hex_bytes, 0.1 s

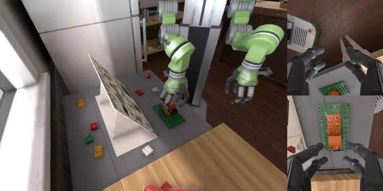R 112 459 451, 0 100 -2, 91 1 41, 46, tips 18 -32 146, 18 31 146, -18 26 146, -18 -26 146. L 384 440 469, 1 100 3, -4 3 -100, 46, tips 19 31 147, 18 -31 147, -18 -30 146, -18 31 146. Base. Camera 559, -3 66 75, 100 5 0

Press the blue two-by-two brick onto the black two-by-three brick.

8E17AD7B47F4811970A37800800800800800800800800800800800800800800800800800800A3A800800800800800800800800800800800800800800800
